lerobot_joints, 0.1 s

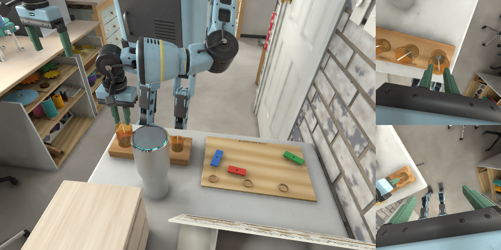R joints 97 38 -88 107 91 -92 70, 418 -155 332, 0 0 -100, 0 -100 0, 110. L joints 61 18 -71 86 56 -93 74, 444 70 137, 1 -1 -100, 22 -97 1, 25. Torso joints 520. Base. Camera 915 471 620, -71 -26 -65, -35 94 2
{"right_j1.pos": 97.1, "right_j2.pos": 37.8, "right_j3.pos": -88.1, "right_j4.pos": 107.3, "right_j5.pos": 91.0, "right_j6.pos": -92.0, "right_j7.pos": 69.7, "right_grip.pos": 100, "left_j1.pos": 60.8, "left_j2.pos": 18.3, "left_j3.pos": -70.6, "left_j4.pos": 86.4, "left_j5.pos": 55.6, "left_j6.pos": -92.6, "left_j7.pos": 73.9, "left_grip.pos": 23, "t1.pos": 519.9, "forward.pos": 0.0, "left.pos": 0.0, "turn_left.pos": 0.0}

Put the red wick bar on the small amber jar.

{"right_j1.pos": 97.1, "right_j2.pos": 37.7, "right_j3.pos": -88.1, "right_j4.pos": 107.3, "right_j5.pos": 90.9, "right_j6.pos": -92.0, "right_j7.pos": 69.7, "right_grip.pos": 100, "left_j1.pos": 62.8, "left_j2.pos": 19.6, "left_j3.pos": -68.5, "left_j4.pos": 90.2, "left_j5.pos": 57.8, "left_j6.pos": -96.7, "left_j7.pos": 75.2, "left_grip.pos": 23, "t1.pos": 520.0, "forward.pos": -0.1, "left.pos": 0.2, "turn_left.pos": 0.0}
